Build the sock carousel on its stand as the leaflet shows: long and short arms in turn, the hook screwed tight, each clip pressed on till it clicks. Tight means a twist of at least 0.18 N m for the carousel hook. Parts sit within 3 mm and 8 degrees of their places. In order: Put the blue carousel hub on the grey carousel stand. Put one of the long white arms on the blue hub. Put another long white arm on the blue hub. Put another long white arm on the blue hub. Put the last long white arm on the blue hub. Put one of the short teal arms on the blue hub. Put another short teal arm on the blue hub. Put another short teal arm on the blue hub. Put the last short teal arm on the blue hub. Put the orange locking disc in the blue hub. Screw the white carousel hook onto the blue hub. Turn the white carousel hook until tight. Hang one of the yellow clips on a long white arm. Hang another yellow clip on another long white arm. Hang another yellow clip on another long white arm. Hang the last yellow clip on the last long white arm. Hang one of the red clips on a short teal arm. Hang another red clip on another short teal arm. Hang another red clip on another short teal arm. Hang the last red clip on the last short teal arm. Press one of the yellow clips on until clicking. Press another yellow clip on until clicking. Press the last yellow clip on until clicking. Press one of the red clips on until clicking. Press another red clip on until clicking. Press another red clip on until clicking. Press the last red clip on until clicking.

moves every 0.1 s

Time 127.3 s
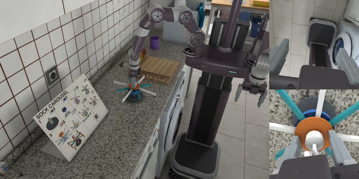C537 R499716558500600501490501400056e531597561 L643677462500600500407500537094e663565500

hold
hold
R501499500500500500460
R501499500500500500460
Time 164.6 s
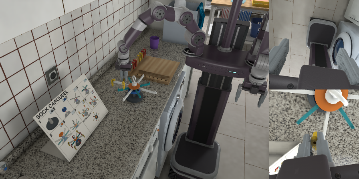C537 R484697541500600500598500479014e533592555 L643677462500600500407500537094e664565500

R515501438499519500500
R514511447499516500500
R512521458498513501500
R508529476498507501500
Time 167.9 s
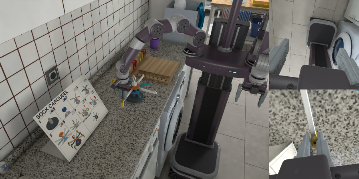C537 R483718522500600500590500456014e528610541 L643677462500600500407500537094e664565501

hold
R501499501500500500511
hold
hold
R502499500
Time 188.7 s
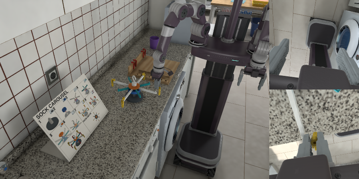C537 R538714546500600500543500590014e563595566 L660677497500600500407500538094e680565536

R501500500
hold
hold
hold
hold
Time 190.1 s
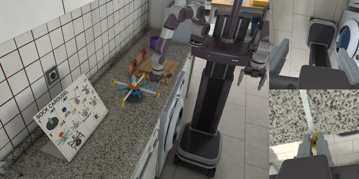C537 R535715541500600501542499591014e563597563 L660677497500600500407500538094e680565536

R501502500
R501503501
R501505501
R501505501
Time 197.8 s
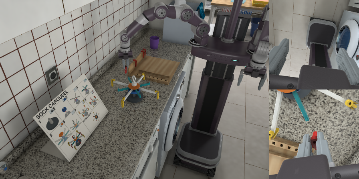C537 R484701585502600500403502477014e540604594 L660677497500600500407500538094e680565536

R499532488500487501500
R501530498499497501500
R502521502
R503511502
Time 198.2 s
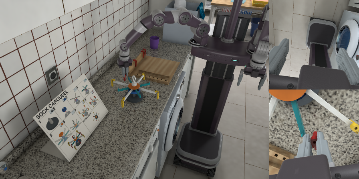C537 R483713582501600500406501465014e537613591 L659677497500600500407500538094e680565536

hold
R502500501
hold
hold
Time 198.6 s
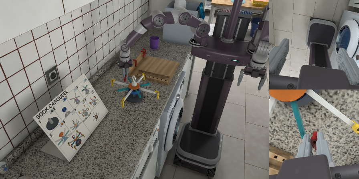C537 R484714582501600500406500466014e537614591 L660677497500600500407500538094e680565536

hold
hold
hold
R502499501
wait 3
R506498503
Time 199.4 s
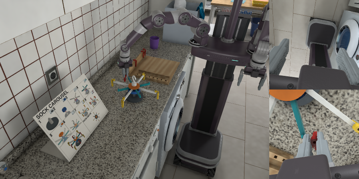C537 R484714582501600500406501466014e537614591 L659677497500600500407500538094e680565536

R515498506
R517498506500501500500
R513499504
R507500502
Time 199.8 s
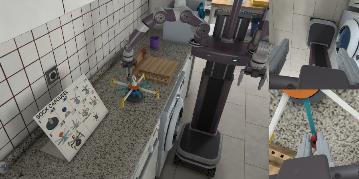C537 R490714584501600500406501467014e539610592 L660677497500600500407500538094e680565536

R502502501
R501504500
R501505500
R501505500500500501500
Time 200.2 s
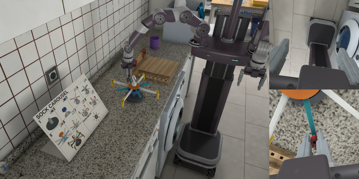C537 R489717584501600500406501467014e539611592 L659677497500600500407500538094e680565536

R501504501
R502502501
R502501500
R502500499
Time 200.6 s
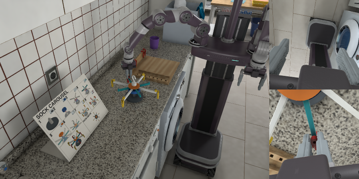C537 R490718584500600500406500467014e539612592 L660677497500600500407500538094e680565536

hold
hold
R501498501500500500511
hold
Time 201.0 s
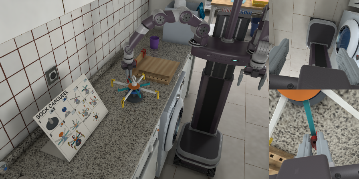C537 R490718584500600500406500466025e539612592 L660677497500600500407500538094e680565536

hold
hold
R502497500
R502487500
R502476503500502500500
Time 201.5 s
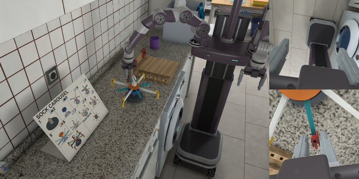C537 R490716584500600500406500466025e539610592 L659677497500600500407500538094e680565536

R503475516500514500500
R505481531500528500500
R506489544499539500500
R507496552499547500500
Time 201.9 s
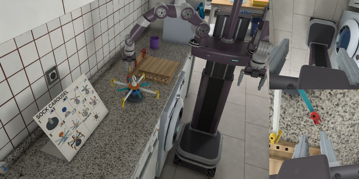C537 R491708596500600499400500504025e542603600 L660677497500600500407500538094e680565536

R507499555499550500500
R508499555499550500500
R508499555500550500500
R508499556500550500500
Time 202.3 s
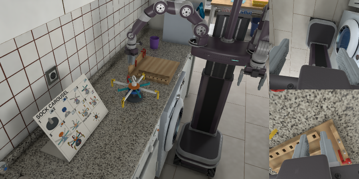C537 R494708620498600498431500573025e543601614 L659677497500600500407500538094e680565535

R508499556500551500500
R508499556501550500500
R507500554501548501500
R507502550501545501500
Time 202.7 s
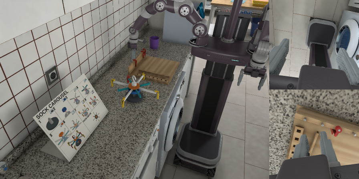C537 R498708644497600500500500600025e546602628 L660677497500600500407500538094e680565535

R506509540501536501500
R504517527501524500500
R502517513501512500500
R501513504
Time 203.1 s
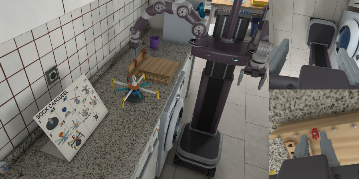C537 R499714657497600501539500592025e546608635 L660677498500600500407500538094e680565535

R501507500
hold
hold
hold
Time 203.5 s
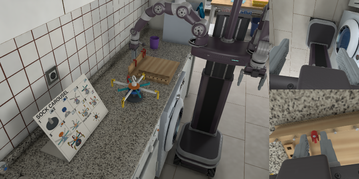C537 R499716657496600502539500592025e545609635 L660677497500600500407500538094e680565535

hold
hold
R500499499
hold
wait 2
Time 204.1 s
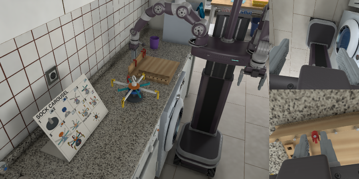C537 R499716657496600502539500592025e545609635 L660677497500600500407500538094e680565535

R501504500500501500500
R501509501499502500500
R501511501
R502511500
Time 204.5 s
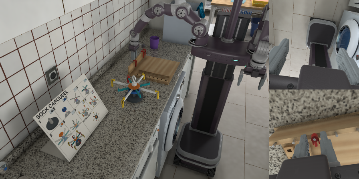C537 R499720657497600501540500592025e544612636 L660677497500600500407500538094e680565535

R501508500
R501505499
hold
R502499500
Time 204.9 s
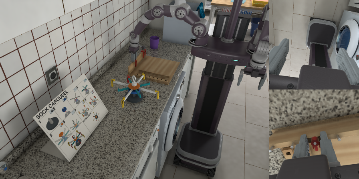C537 R499723657497600501540500592025e544615636 L660677497500600500407500538094e680565535

hold
hold
R501499500501500500475
hold
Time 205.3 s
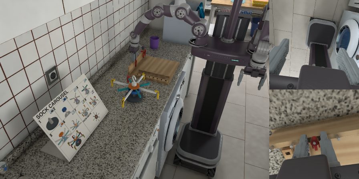C537 R499723657497600502540500592019e544614636 L660677498500600500407500538094e680565535

R501499500500500500500
hold
R501497500
R501488500
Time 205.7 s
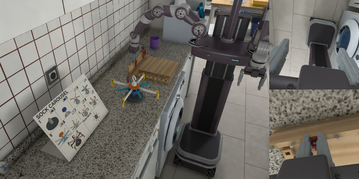C537 R499722657497600502540500592014e544614636 L660677497500600500407500538094e680565535

R501477499
R502467495500501500500
R505460487500503500500
R512459471499506499500
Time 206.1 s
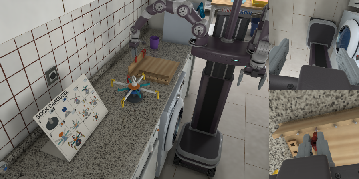C537 R500709654496600502542500591014e547603633 L660677498500600500407500538094e680565535

R518464456499508499500
R520475445499510499500
R520486439499512498500
R519494436499512498500
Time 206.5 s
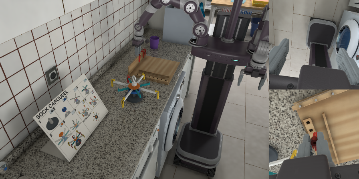C537 R507698632497600503555499583014e553588619 L660677497500600500407500538094e680565535

R518498436498512499500
R516500436498512499500
R514500435498513499500
R513500435498513499500
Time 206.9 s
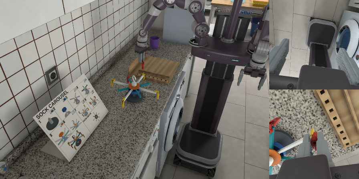C537 R513698603498600502570500571014e556585603 L659677497500600500407500538094e680565536

R511499435498512500500
R509499434499512500500
R507500434499512499500
R505500434498512499500
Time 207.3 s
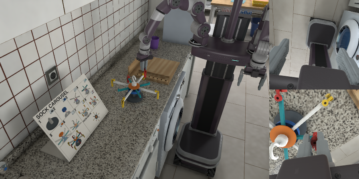C537 R516698574499600503582499557014e557586586 L660677497500600500407500538094e680565536

R503500434498512500500
R501500434498512500500
R500501436498512500500
R499510443498511500500
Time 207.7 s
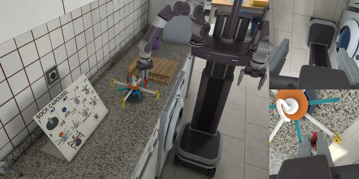C537 R516698545500600502591500541014e558592571 L660677497500600500407500538094e680565536

R499521455498509500500
R500530475
R501533492
R501525500
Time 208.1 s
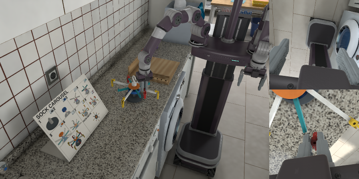C537 R515710533500600501594500534014e555604562 L660677497500600500407500538094e680565536

R501515502
R502507502
hold
hold
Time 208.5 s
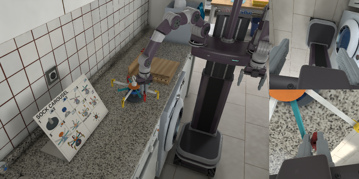C537 R515714533500600500594500534014e554607562 L660677497500600500407500538094e680565536

hold
hold
hold
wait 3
R496498499
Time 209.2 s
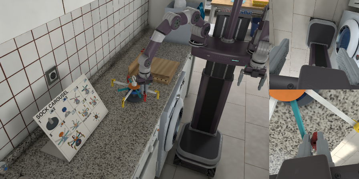C537 R515715533500600500594500534014e554607562 L660677497500600500407500538094e680565536

R487498496501499501500
R485499495
R491500497
R497501499
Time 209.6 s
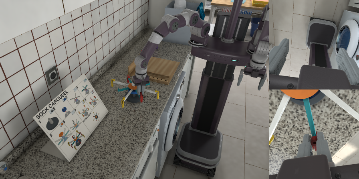C537 R509715531499600501594500535014e552611561 L659677497500600500407500538094e680565536

R500502500
R501503500
R502504501
R502505501
